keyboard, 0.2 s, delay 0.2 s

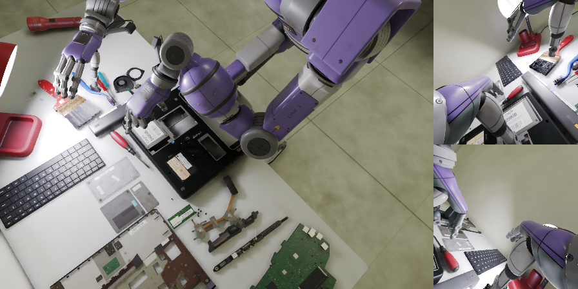R -292 658 485, -17 79 -59, -21 -61 -76, 96, tips 15 -12 123, 21 106 124, 4 106 125, -13 107 122. L -133 712 433, 2 100 -1, 75 0 66, 71, tips 15 12 123, 16 -105 124, 6 -44 78, -10 -40 66. Base. Camera 788, 7 89 45, 100 -8 0

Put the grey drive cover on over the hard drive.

R> d3 r2 s2 i1 e1 l5 L> a2 s4 i1 e3 x19 thumb 0 -5 0 index 0 8 0
